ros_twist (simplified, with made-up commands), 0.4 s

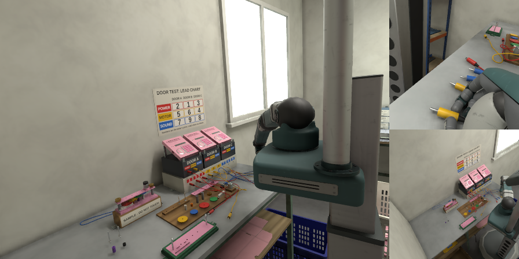R 260 -430 -3, -52 6 -85, 9 100 1, 2, tips 18 34 106, 18 57 108, 6 44 74. Camera -76 733 527, 58 -79 -18, -81 -57 -10

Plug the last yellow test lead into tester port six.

twist: {linear: {x: 0.000, y: 0.000, z: 0.000}, angular: {x: 0.00, y: 0.00, z: 0.00}}
gripper: {position: 0.000}
thumb: {thumb_x: 0.002, thumb_y: 0.011, thumb_z: -0.005}
index: {index_x: 0.003, index_y: -0.004, index_z: -0.005}
middle: {middle_x: 0.000, middle_y: 0.000, middle_z: -0.009}
